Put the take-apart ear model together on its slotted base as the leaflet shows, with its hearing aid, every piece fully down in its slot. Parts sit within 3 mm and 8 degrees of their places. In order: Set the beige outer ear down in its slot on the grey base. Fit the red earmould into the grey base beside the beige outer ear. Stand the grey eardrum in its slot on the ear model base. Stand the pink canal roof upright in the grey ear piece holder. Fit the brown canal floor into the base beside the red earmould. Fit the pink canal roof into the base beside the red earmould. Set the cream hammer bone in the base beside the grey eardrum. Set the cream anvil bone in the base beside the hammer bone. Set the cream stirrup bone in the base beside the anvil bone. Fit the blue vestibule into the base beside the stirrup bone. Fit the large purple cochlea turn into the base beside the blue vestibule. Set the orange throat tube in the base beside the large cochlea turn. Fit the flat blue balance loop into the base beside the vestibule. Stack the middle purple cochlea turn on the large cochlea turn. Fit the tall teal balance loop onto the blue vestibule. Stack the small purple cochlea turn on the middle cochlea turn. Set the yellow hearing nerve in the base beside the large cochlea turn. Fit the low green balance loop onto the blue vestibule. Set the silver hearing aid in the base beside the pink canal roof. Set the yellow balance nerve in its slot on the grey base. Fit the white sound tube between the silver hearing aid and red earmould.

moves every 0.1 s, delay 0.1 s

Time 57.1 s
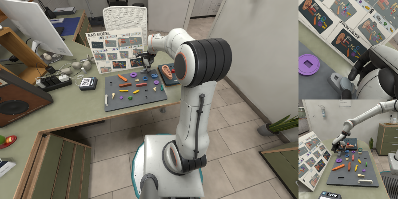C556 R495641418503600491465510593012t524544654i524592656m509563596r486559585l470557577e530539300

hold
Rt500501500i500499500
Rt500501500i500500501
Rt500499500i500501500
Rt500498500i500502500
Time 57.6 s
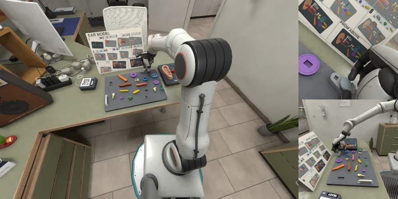C556 R495641418503600491465510593013t524544655i524592656m509563596r486559585l470557577e530539300

Rt500497500i500503500
Rt500497500i500503500
Rt499491501i499508501m500499504r500500503l500499502
Ri499506500m500499506l501498504
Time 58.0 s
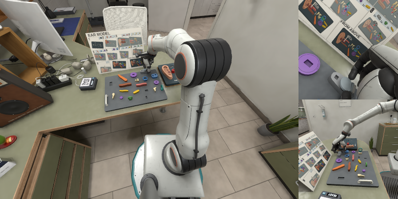C556 R495642418503599490465510593017t524540655i524596656m509563596r486559585l470557577e530539300

Rt499494500i499503500m500500507l501498504
Rt500498499m500500505r500500503l501499503
R500498499m500500503l500500503
Rm500500502r499500503
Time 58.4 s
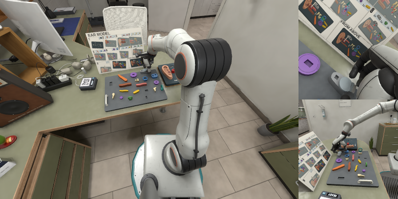C556 R495642418503599490465510593027t523533655i523600656m509562604r486559589l470555582e530539300

Rr499500503l500500502
R501498499r500499502
Rr500499502
hold
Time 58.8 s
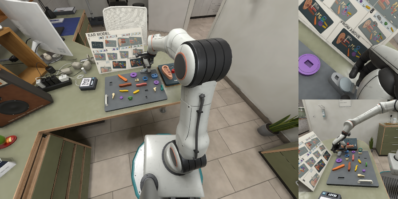C556 R495641418503599490465510593027t523533654i523600656m509562605r486558593l470555584e530539299

Rr500499501
R501495499
R501490499
R500483499
R500479499
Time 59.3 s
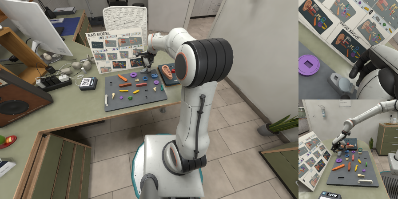C556 R495639418503599490465510593027t523533654i523600656m509562605r486557594l470555584e530538298

R501477499
R501479500
R501486500
R501493499
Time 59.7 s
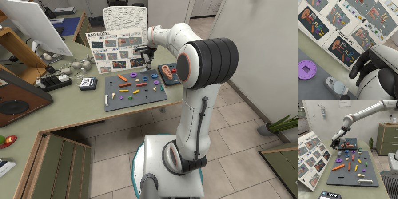C556 R495630418503600491465510593027t523533654i523600656m509562605r486557594l470555584e531537296

hold
R500498499
hold
hold
